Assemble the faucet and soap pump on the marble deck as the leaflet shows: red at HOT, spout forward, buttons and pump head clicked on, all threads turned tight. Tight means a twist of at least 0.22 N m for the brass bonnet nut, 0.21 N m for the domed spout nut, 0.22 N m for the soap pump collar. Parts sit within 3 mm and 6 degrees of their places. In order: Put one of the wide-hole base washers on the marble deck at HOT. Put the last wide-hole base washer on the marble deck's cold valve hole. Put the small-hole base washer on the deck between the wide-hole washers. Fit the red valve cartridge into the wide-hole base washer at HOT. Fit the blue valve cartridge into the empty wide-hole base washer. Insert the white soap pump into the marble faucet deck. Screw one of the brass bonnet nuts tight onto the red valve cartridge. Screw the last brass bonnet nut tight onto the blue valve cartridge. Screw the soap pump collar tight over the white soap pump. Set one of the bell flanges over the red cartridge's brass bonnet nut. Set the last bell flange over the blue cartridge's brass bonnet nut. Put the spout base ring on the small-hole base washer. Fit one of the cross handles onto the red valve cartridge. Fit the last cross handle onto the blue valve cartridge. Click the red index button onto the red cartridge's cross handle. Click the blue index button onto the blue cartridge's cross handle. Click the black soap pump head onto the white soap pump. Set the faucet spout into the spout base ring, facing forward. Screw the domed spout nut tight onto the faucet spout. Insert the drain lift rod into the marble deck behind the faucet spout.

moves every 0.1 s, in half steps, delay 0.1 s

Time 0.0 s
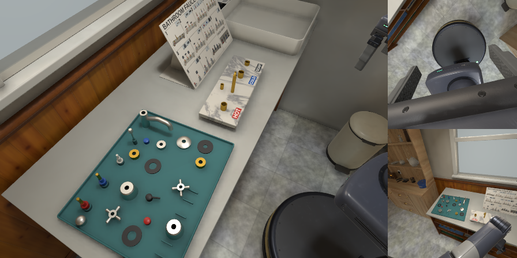C554 R620608385501600500584499554110e657534310

hold
B503503504
B509510516
B518519531
B527528545
B533535556
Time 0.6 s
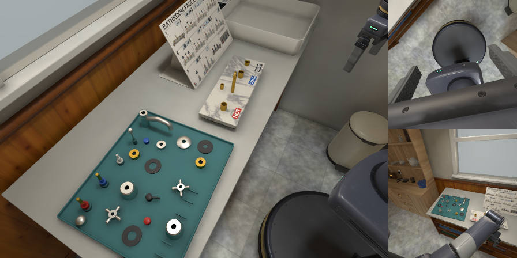C554 R607607384500600500580500560110e651534311

B537541564
B540544570
B540545570
B538542567
B535538561
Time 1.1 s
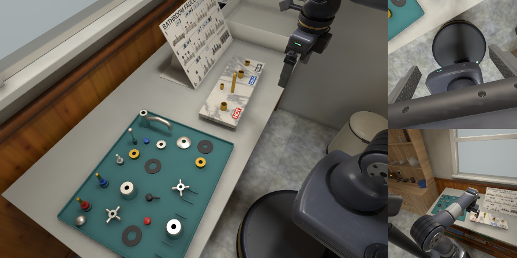C554 R558608371501600500563499578110e620534311

B530532552
B523525539
B514515524
R505498501
hold
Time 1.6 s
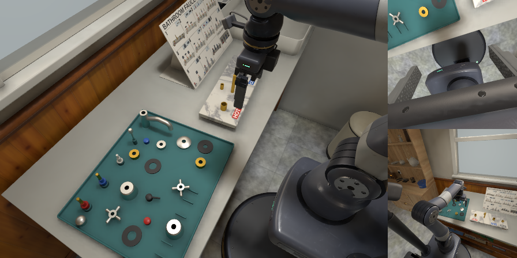C554 R531608357501600501550499586110e599534307

hold
hold
hold
hold
R486514499
R467530496500500500468
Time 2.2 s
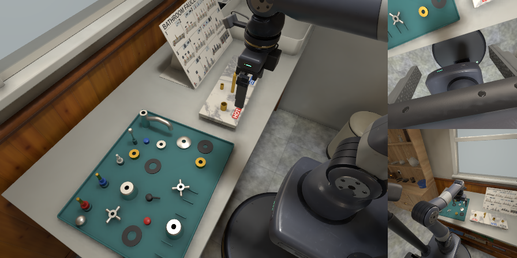C554 R531607357501600500551499586110e599534307

R445550493500498500500
R427568490
R414578488500498500500
R410580488498498501500
R409582487499496503500
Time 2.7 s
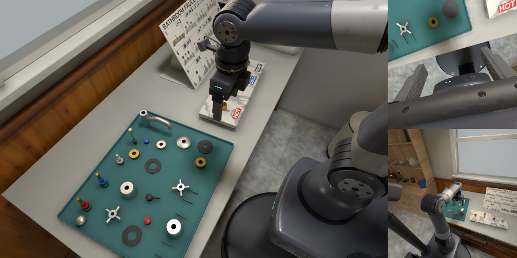C554 R515622355501600501550499587082e585534316

R409582487
R409582487499496503500
R407584488
R407582488501496502500
R409582487
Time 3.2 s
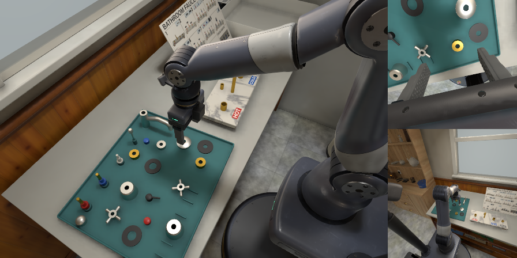C554 R490646351501600500547500588078e558542325

R409582487499498503500
R410584488499496503500
R419584489
R437582491
R463566496
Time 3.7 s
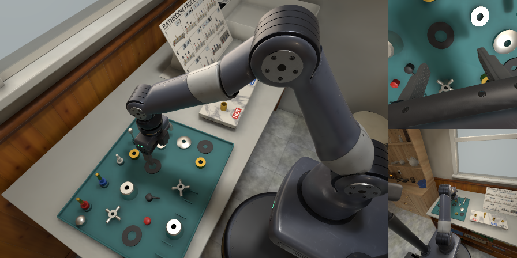C554 R466669347501600500544499590078e531559329

R486546499
R497522499
R500506500
hold
hold
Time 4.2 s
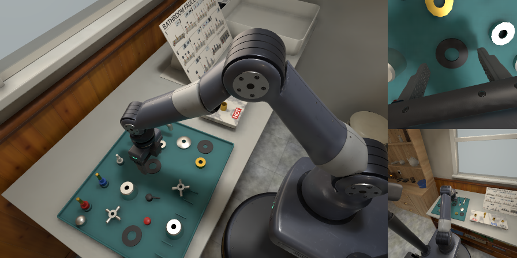C554 R461681346500600500544500590078e524567330

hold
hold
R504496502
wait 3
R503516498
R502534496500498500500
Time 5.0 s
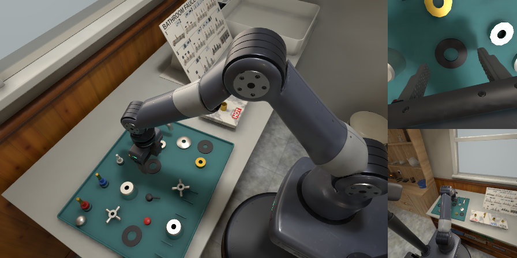C554 R461681347500600500544500590078e524566330

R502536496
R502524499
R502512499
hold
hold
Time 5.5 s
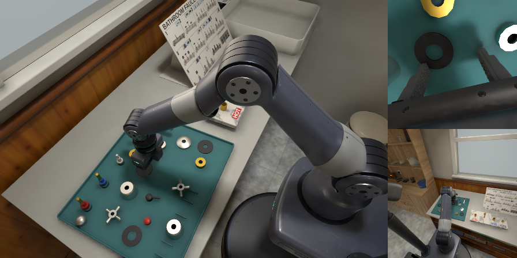C554 R461687346500600500543500590077e522570330

R504486500
R502470499500496500500
R491466496500474500500
R482472492500450500500
R477478488500440500500
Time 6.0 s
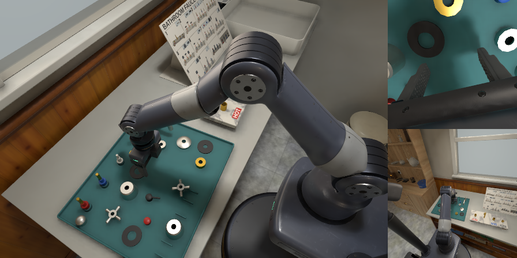C554 R459682345500600500530500595078e523568330

R477484488500442500500
R482498492501460502500
R491510496501478502500
R499510498
R500502500500498500500
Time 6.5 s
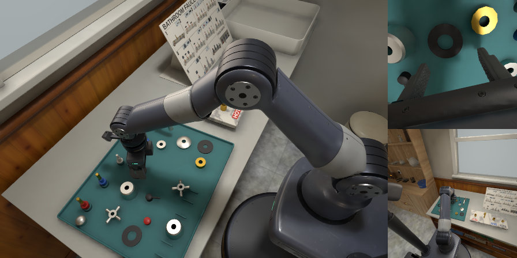C554 R454681343500600500493500600078e521570328

hold
R503498501
R503496501500502500500
R503490501500514500500
R502480499500528500500
